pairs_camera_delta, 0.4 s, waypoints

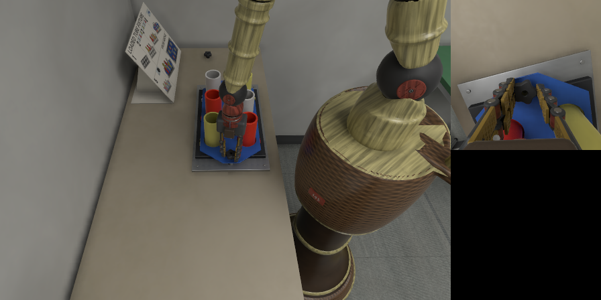R 18 10 1056, -1 64 77, -98 -16 12, 36. Base. Camera 895, 1 -64 -77

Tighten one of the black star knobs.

position x=+2 y=-1 z=+1 rotation rx=-0.5 ry=+33.9 rz=+41.8 grip=-10 | base forward=+0 left=+0 turn_left=+0.0
